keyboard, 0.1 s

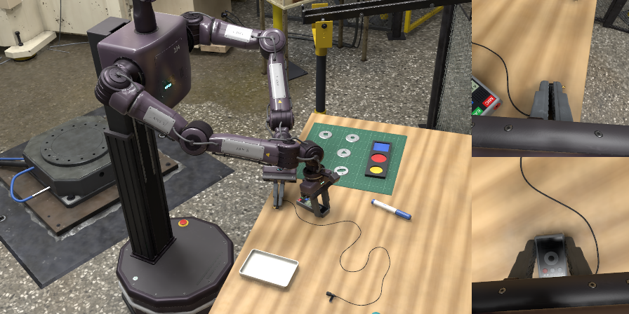R 188 1279 1431, 17 97 -16, -70 0 -72, 37. L 49 1281 1477, -13 64 -76, -99 0 17, 5. Camera 1296, -4 59 81, 100 7 0

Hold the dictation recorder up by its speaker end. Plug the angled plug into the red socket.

R> r8 s1 x37 L> d1 r7 x5
